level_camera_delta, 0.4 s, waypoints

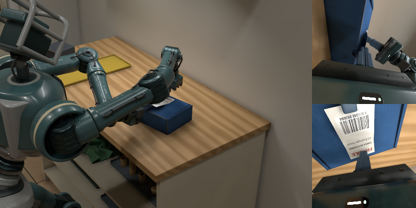R 41 879 1618, -7 96 28, -75 -23 62, 0. L -28 879 1536, 66 18 73, 12 -98 13, 0. Base. Camera 964, 0 50 87, 100 0 0

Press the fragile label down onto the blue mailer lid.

R500503500500500500501 L500500500500500500515 B500500500
